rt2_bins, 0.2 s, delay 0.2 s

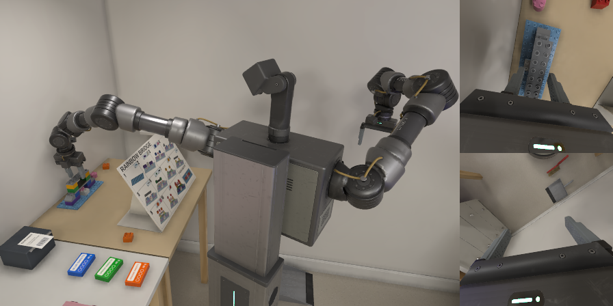R 562 -205 278, 0 0 -100, 0 100 0, 110. L -125 863 104, 19 9 -98, 43 -90 0, 48. Base. Camera -767 -365 833, 75 49 -45, 56 -83 1

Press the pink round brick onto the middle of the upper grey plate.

0 128 128 128 128 128 128 0 128 128 141 128 128 128 145 128 128 128
